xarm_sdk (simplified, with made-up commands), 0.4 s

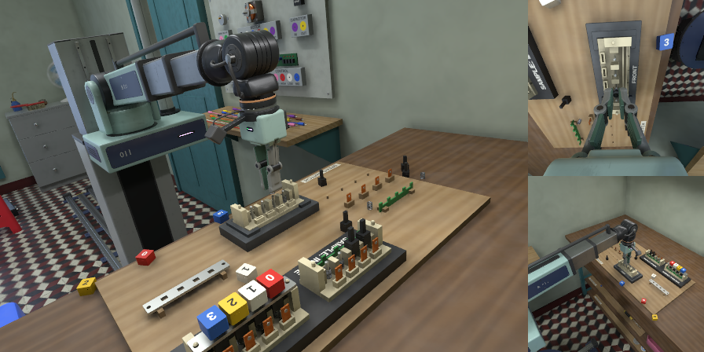R 719 30 94, 0 0 -100, -100 1 0, 9. Base. Camera 1196 -319 352, -76 53 -38, 62 77 -15
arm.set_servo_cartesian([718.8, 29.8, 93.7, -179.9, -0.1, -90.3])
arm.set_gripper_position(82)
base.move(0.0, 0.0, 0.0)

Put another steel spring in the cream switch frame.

arm.set_servo_cartesian([719.7, 29.2, 87.6, -179.8, -0.1, -90.4])
arm.set_gripper_position(63)
base.move(-0.1, 0.0, 0.0)
